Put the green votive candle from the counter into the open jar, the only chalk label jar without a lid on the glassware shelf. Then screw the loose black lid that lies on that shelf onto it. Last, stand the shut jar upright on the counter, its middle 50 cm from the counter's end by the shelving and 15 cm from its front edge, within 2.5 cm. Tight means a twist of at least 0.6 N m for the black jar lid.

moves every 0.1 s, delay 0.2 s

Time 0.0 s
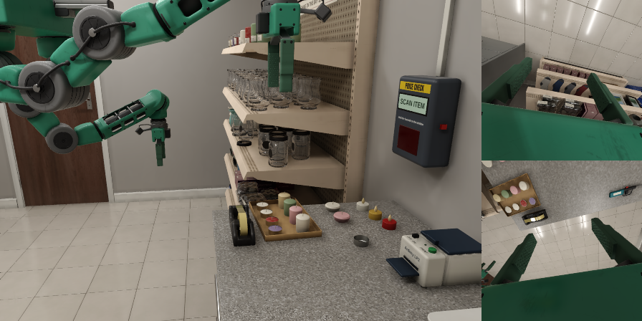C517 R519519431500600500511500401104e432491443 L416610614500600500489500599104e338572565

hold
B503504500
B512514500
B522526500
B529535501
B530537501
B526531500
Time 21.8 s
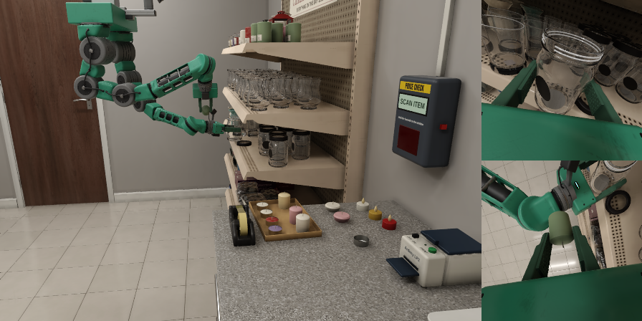C517 R458569679495589545599500510037e372543656 L494595715591514539540500408079e366564749

L483494507516503503500
L489493512519504504500
L489493512519505505500
L488494513519505505500
L489494513519505504500
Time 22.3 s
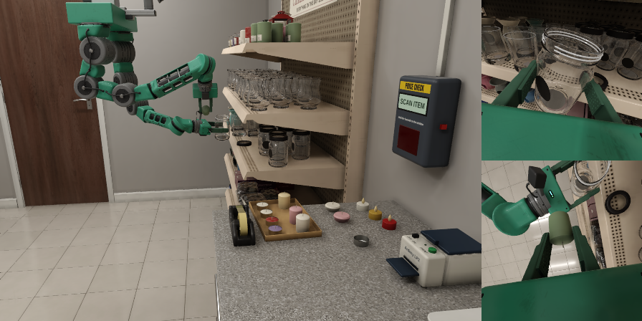C517 R458569679495589545599500510037e372543656 L480593715592511537534522409079e354569756

L490494513519504504500
L489495512519504504500
L489494512519505505500
L488495513518505505500
L489494513518505504500
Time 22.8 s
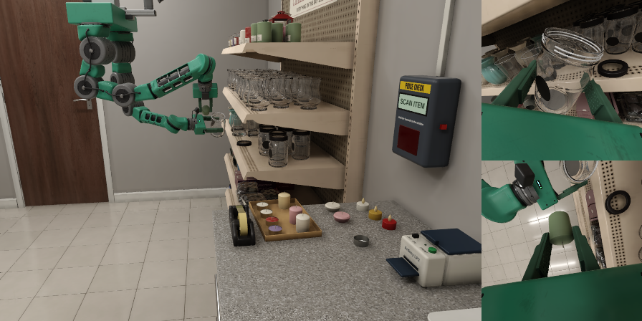C517 R458569679495589545599500510037e372543656 L474590721594507532523554419079e346572764

L489495512519505504500
L489495511519504505500
L489495511518504505500
L492496509514503503500
L495497507510502502500
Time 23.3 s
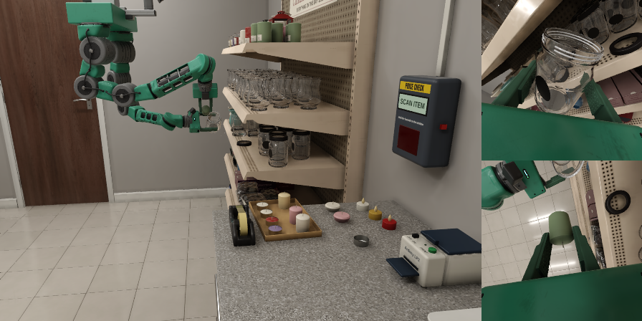C517 R458569679495589545599500510037e372543656 L467587728597507525509582443079e335572775

L498498503505501501500
hold
hold
hold
R502501507
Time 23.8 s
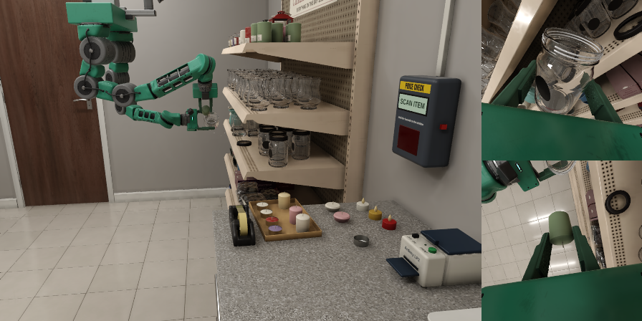C517 R458569679495589545599500510037e372543656 L465587730597507523505588453079e333571777

R504503515
R508506528
R510509538500499500500
R511511544
R509512544
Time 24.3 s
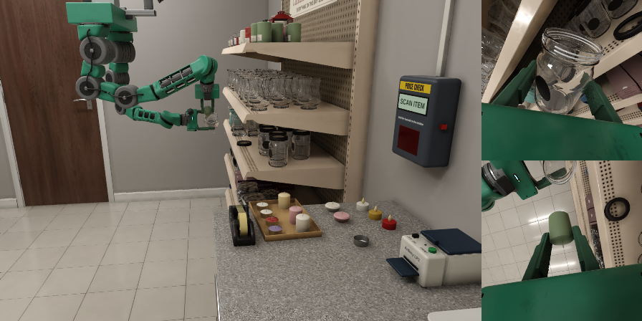C517 R460571687495589545599501511037e374545658 L465587730597507523505588453079e333571777

R505514540
R500516534
R498515525
R498513518
R499510513
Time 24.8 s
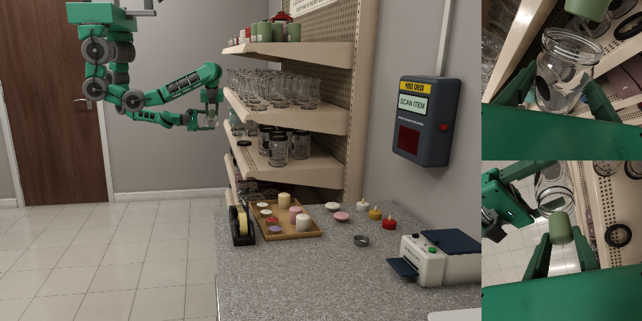C517 R463578707494589545599501512037e378551663 L465587730597507523505588453079e333571777

R499510512 L500499500
R500507509
R500505506500500501515
hold
hold
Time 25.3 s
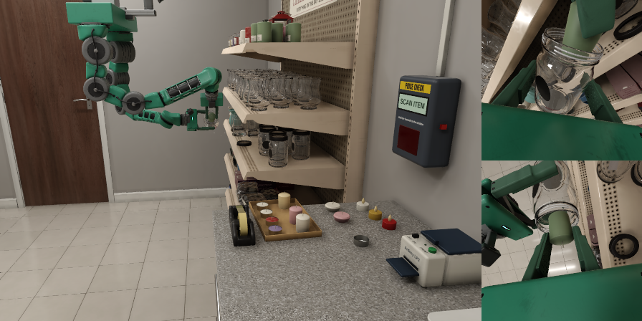C517 R462583713494589545599501511037e378553665 L465587730597507523505588453079e333571777

hold
hold
R500500500
hold
hold
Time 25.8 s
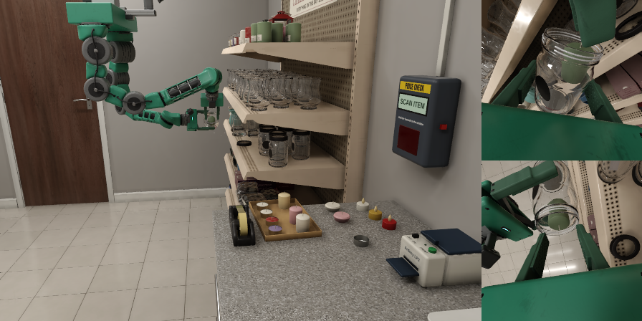C517 R462583714494589545599501511052e378553665 L465587730597507523505588453079e332571777

hold
hold
R501496493
R502492485500500500540
R504489477500502500500
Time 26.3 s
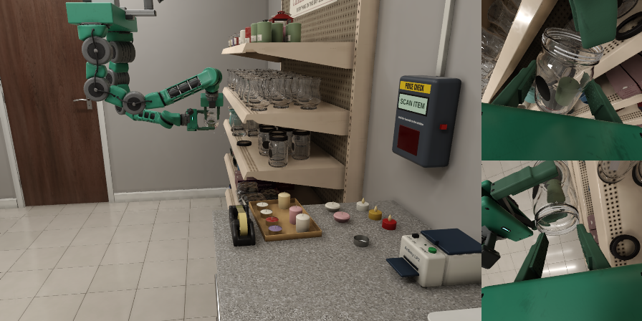C517 R462583714494589545599501511052e378553665 L465587730597507523505588453079e333571777

R506490474500505500500
R510495481499511500500 L499500500498501500500
R513502490499516500500 L498501501495501500500
R514507495499518500500e495506499 L497501502491502499500
R514508495499519500500e494504499 L497501502487502499500
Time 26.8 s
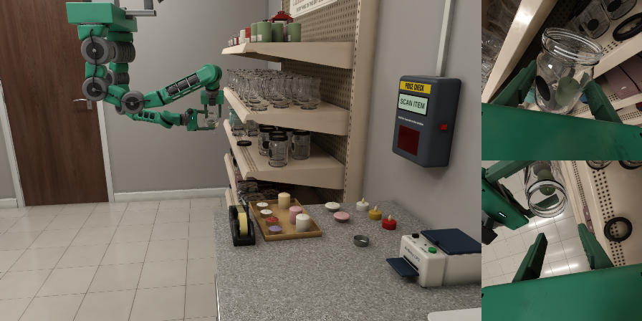C517 R466580703500590545600501497065e378553662 L465587730597508522505587450079e332571777

R514508495499520500500 L496502501485502500500
R513508496499520500500 L496502501485502500500
R513508496499519500500 L496501501485503500500
R514509496499519500500 L496502502485503500500
R515508495499519500500 L496501502486503499500
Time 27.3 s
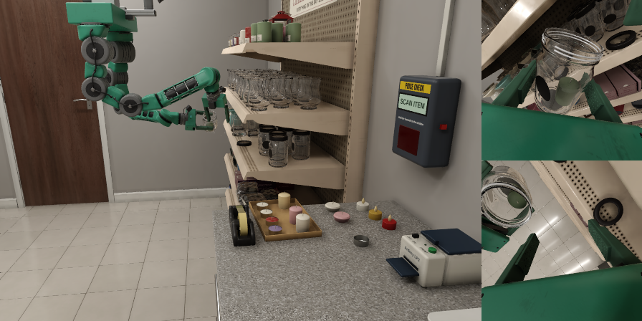C517 R473583701514590541594501466092e376556662 L463588731598512516503573431079e329571780

R514509495499519499500 L495501501485502499500
R514509496500519498500 L495501501485502500500
R515510496501519498500 L496501501485503500500
R516510496502519497500 L496502502485503500500
R517510496502519496500 L496501501485503499500
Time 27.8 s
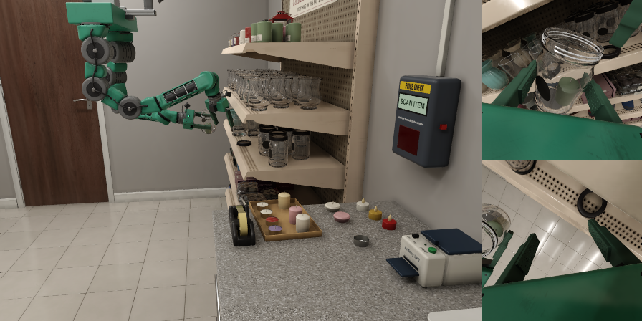C517 R480588699527590533577500436092e374559663 L461589732599515508499551414079e324570783

R517512496502518495500 L495500501485503499500
R518511497503518494500 L495501501485503500500
R519512497504518494500 L496501501485502500500
R519513497504518494500 L496501501485502500500
R519512497504517493500 L496500501485503500500
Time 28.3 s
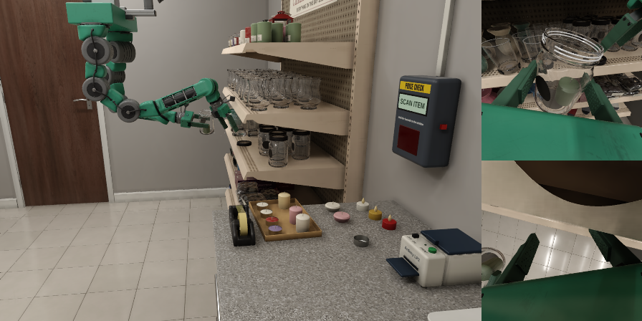C517 R490595697546586524549499413092e371563663 L458590732599515498494523403079e318570786

R518511497503517493500 L496500501486503500500
R513509497503513494500 L497500501489502499500
R510506498502509496500 L498500501492501499500
R505503499501505498500 L499500500
hold
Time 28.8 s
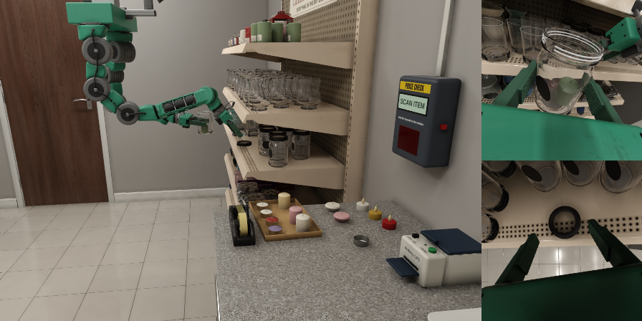C517 R498600695559579516526500404092e370565664 L456590733599514491490502400079e314569788

hold
hold
hold
R504505500500500500497
R508511500500500500496
R512516501
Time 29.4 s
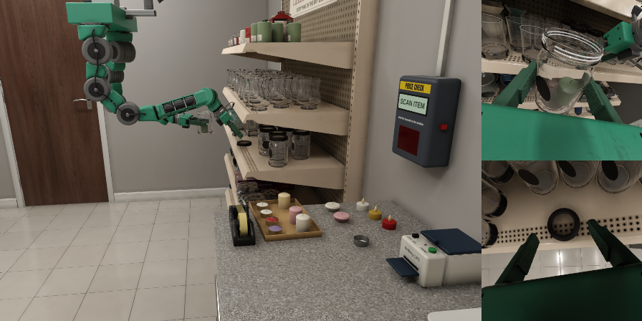C517 R499601695560579515523500403092e370565664 L456590733599514490490500400079e314569788

R514518502
R513518503
R511515503
R508510502
R505506501
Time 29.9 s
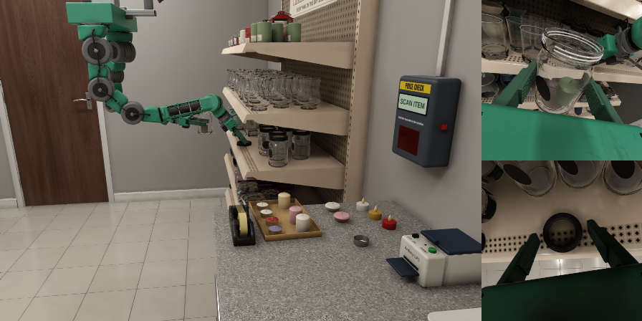C517 R505609696560579515523500403088e375565665 L456590733599514490490500400079e314569788

R503503500
hold
hold
R500500500500500500472
hold
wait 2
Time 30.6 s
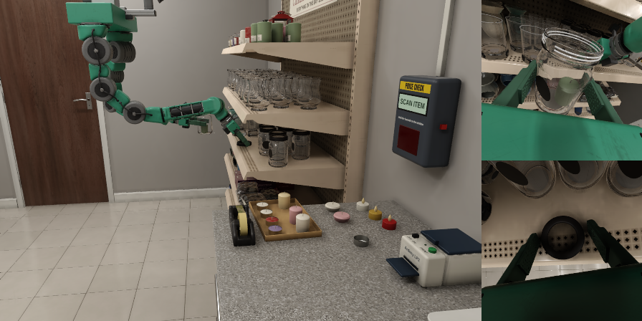C517 R507611697560579515523500403088e377564665 L456590733599514490490500400079e314569788

hold
hold
hold
hold
R500500500
hold
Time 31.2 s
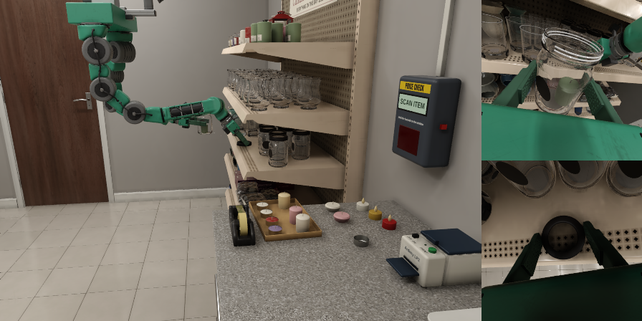C517 R507611697560579515523500403075e377564665 L456590733599514490490500400079e314569788

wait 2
R499494500
R496486500
R484477499
R470472497
R461471499500498501500
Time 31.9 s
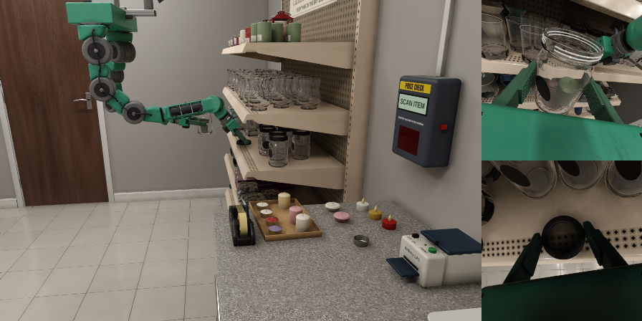C517 R506608696560579515523500403074e374565665 L456590733599514490490500400079e314569788

R460469504499495501500
R465468513499491502500
R468467522498486503500
R470466527498483503500
R470466529498482503500
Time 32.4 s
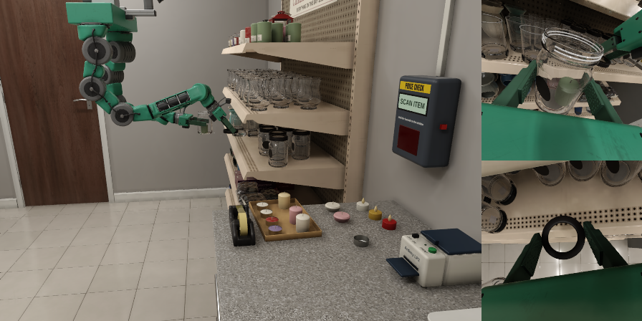C517 R488593698558579518530500405074e363566663 L456590733599514490490500400079e314569788

R470466530498481503500
R470467530498481504500
R470467530498481504500
R470468530498482503500e506487506
R472478531499483503500e504488506 Le500502500
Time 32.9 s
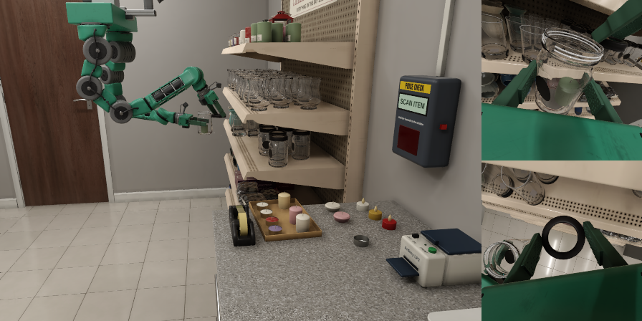C517 R473576712546583531558498419074e362563664 L456590733599514490490500400079e314569788

R474490533499483503500
R476503534498484503500
R479507534499486502500
R484510527499490502500
R490507517500493501500
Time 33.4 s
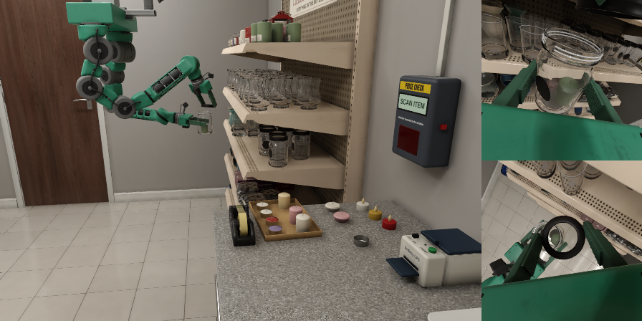C517 R457568730530586541581500442074e364558668 L456590733599514490490500400079e314570788

R496503508
R499501502500499500500
hold
hold
hold
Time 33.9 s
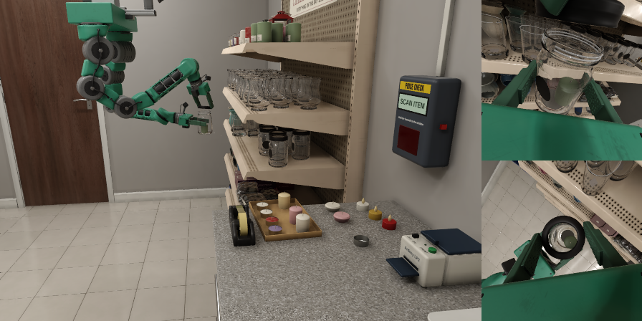C517 R453570737525587542586500449074e364559668 L456590733599514490490500400079e314570788

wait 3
R501502500
R501504500
R500507501
R499509501500501500500
R499509499500503500500
R499506497500506500500
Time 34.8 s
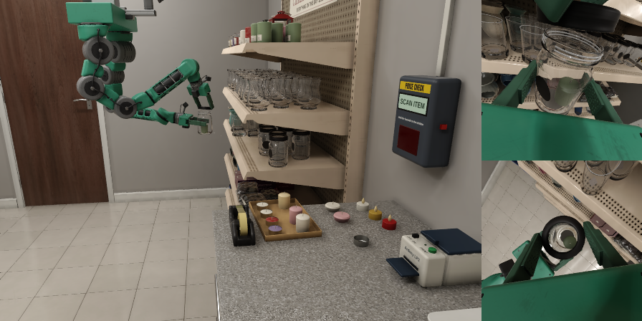C517 R454572737525587542586500449074e364559668 L456590733599514490490500400079e314570788

R499503496500509500500
R499502496500511500500
R499501497502511499500
R499501498504510497500
R500501498505510495500 L500499500499500500500
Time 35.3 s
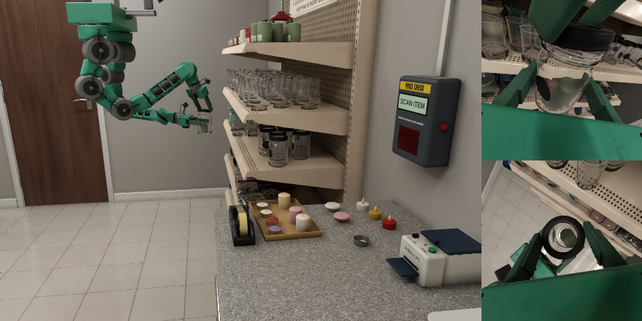C517 R453575735530587539579500439074e361561667 L456590733599514490490500400079e314570788

R500501499505510494500
R501501499505511495500
R502501500504512496500
R502503500502513497500
R502504500501513498500
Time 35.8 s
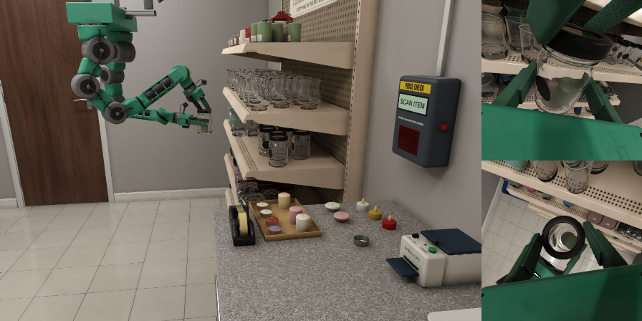C517 R453575735546580539564501424074e352565662 L456590732599514490490500401079e314570788

R502503500501511500500
R501503499500508500500
hold
hold
hold
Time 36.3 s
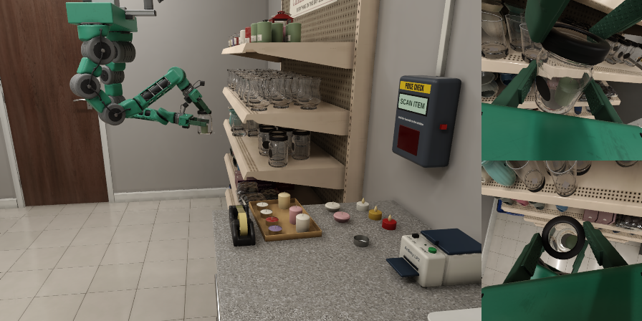C517 R454576735554578531549501413074e351565662 L456591733598514490490500401079e314570788

hold
R501503500500500500515
hold
hold
hold
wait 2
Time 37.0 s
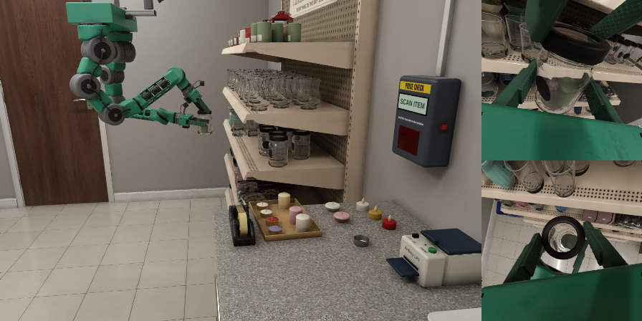C517 R454576734554578531549501413075e351565662 L456591733598514490490500401079e314570788

hold
hold
R500500501499499501500
R500500501497498503500
R500500500495495506500
R499501500492492509500
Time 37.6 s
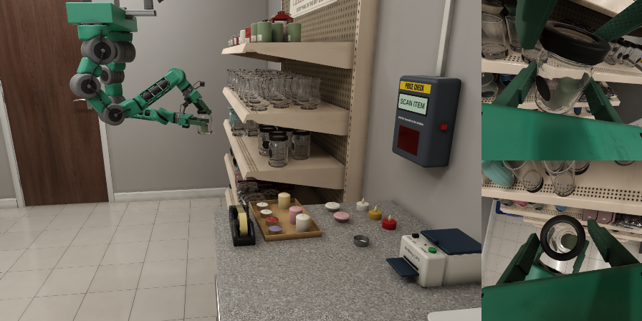C517 R454577735553579530549500413089e352565663 L456590733599514490490500401079e314570788

R498502499490491512500
R498501499489490512500
R498500499489490512500
R497501499489490512500
R498500499489490512500
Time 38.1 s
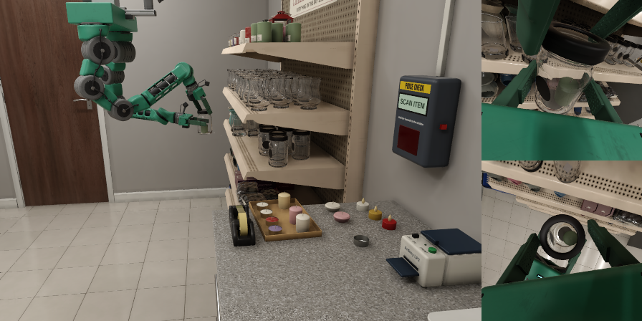C517 R453578734534591523562497422089e363559670 L456590733599514490490500400079e314570788

R498500498489490513500
R498499498489490513500
R498499498489490512500
R499499498491491510500
R499499499494494507500
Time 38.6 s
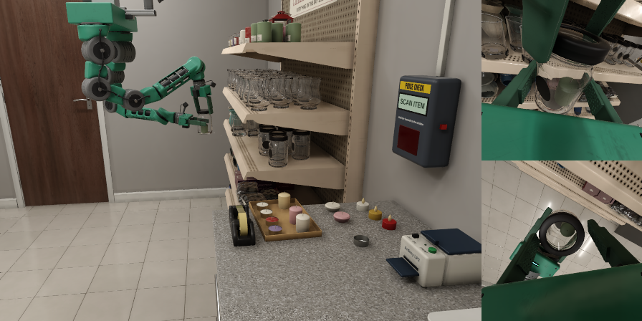C517 R452578733509599508576498435089e375548678 L456590733599514490490500400079e314570788

R499500499496484504500
R499500499498465502500e501486501 Le500501500
R500500500499451501500
R501500500500445500500
R500500500501444500500
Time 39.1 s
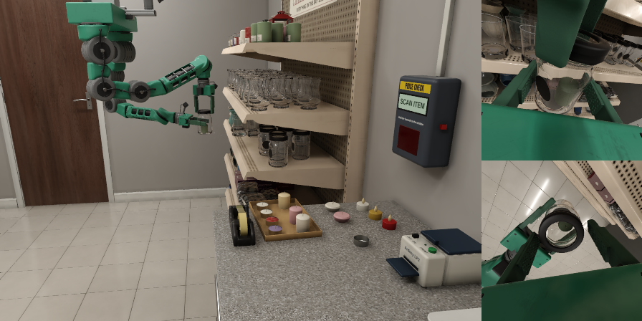C517 R451577733499600500592501460089e378541681 L456590733599514490490500401079e314570788

R500500500501444500500
R500500500500445500500
R501500500500445499500
R500500500501444500500
R500500500501444500500e499496499
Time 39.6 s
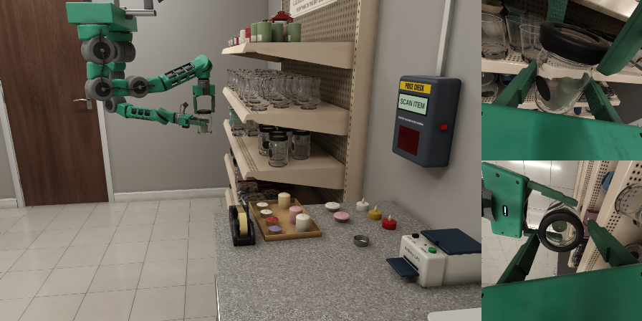C517 R451577733499600500583501556089e377536680 L456590733599514490490500401079e314570788

R500500500500444500500
R500500500500445500500e500501500
R500500500500444500500 Le500499500
R501500500501444500500e501503500
R500499500501444500500 Le500498500
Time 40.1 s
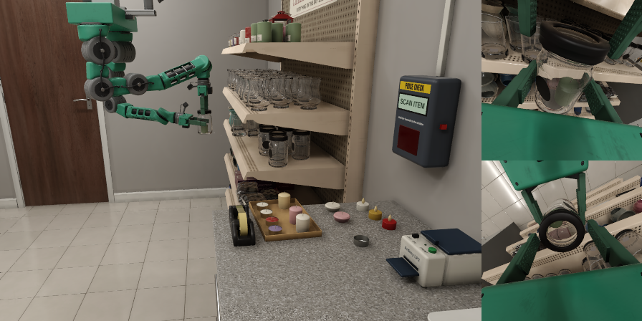C517 R451577733499600500498500600089e376534680 L456590733599514490490500401079e314570788

R500501500500444500500e500503500
R500498500500444500500e501502501 Le500497500
R500501500500445500500
R501499500501444500500e500500500
R500501500500444500500
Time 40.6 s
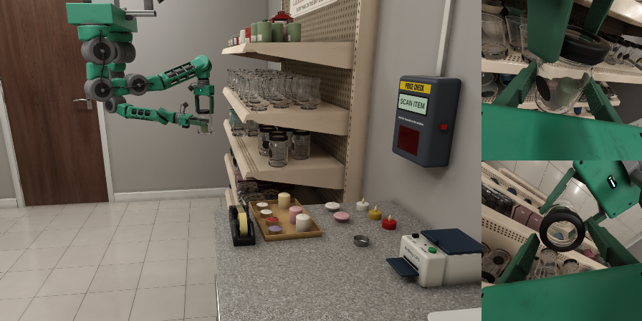C517 R451578733499600500414500552089e376534680 L456591733599514490490500400079e314570788

R500500500500444500500e501503501 Le500500500
R500499500500444500500
R500501500500456500500
R500500500500477500500
hold
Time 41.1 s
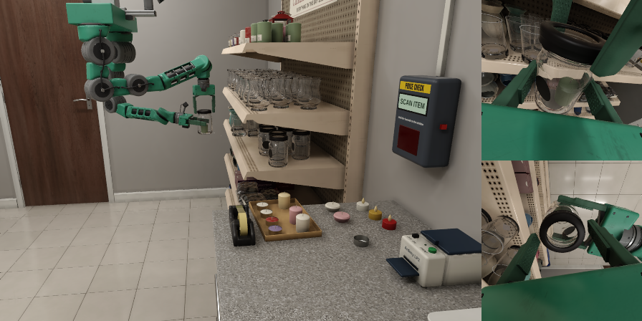C517 R451577733500600500411500455089e376534680 L456590733599514490490500401079e314570788

hold
hold
R500501500500500500496
R499502500500500500470
hold
hold
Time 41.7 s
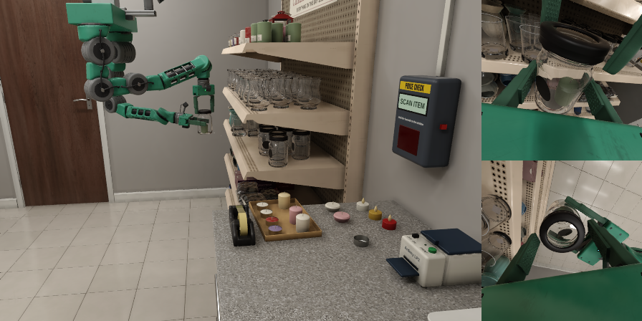C517 R451578733500600500422500438089e376533679 L456590733599514490490500401079e314570788

R501500501
hold
hold
hold
R500500500
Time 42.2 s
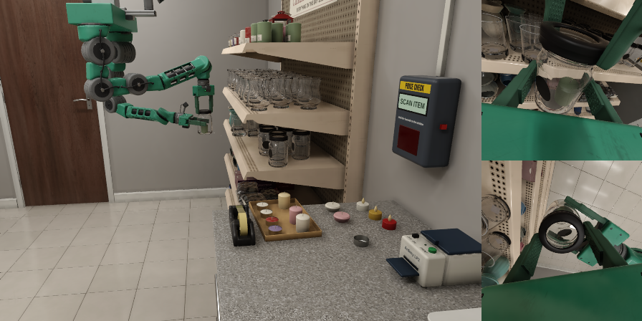C517 R451578733499600500422499438074e376533680 L456590733599514490490500401079e314570788

R500500500500502500500
R500501500500508500500
R500501500500517500500
R500501500500532500500
R500501500500546500500
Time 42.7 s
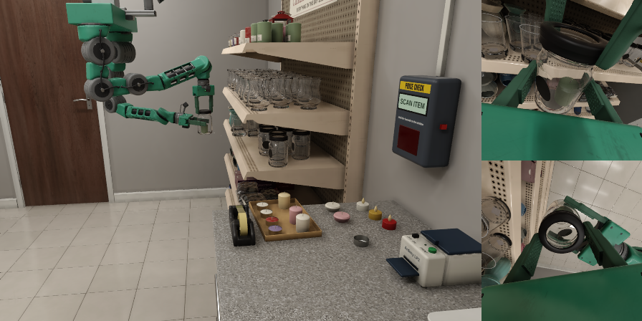C517 R451578733499600500417499444074e376534680 L456590733599514490490500401079e314570788

R500501500500552499500
R500501500500553499500
R500501500500554500500
R501501500500554500500
R501501500500554500500
